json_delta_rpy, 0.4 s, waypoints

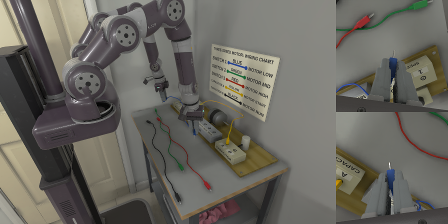R 449 -138 129, 15 1 -99, -73 68 -10, 11. L 453 248 131, 17 5 -98, 59 79 14, 11. Base. Camera 97 -730 610, 31 82 -49, 92 -39 -6

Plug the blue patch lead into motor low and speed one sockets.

{"right": {"position": {"x": 30.6, "y": 116.3, "z": 18.9}, "rotation": {"roll": 22.3, "pitch": -15.6, "yaw": -6.7}, "grip": 0.00}, "left": {"position": {"x": 45.7, "y": 36.1, "z": 18.5}, "rotation": {"roll": -16.3, "pitch": -18.4, "yaw": 15.4}, "grip": 0.00}, "base": {"forward": -0.1, "left": -0.1, "turn_left": 0.0}}
